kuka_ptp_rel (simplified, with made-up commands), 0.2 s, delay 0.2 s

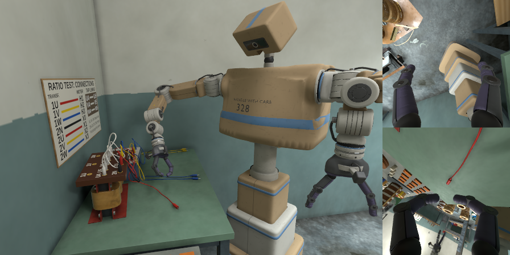R joints 72 71 -101 109 -33 7 -73, 364 -283 107, 23 57 -79, -92 -14 -37, 25, tips 0 -21 130, 0 21 131. L joints 102 60 -104 142 -83 0 -71, 251 330 182, 0 0 -100, 47 -88 0, 126, tips 0 75 146, 0 -74 147. Torso joints 533. Base. Camera 880 400 531, -69 -69 -23, -70 71 -3

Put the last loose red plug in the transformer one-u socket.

R: PTP_REL {A1 -2.74, A2 -5.95, A3 0.83, A4 -5.96, A5 0.04, A6 1.98, A7 7.82}
R: GRIP(24.5)
L: PTP_REL {A1 0.01, A2 0.02, A3 0.00, A4 0.07, A5 -0.01, A6 -0.01, A7 0.05}
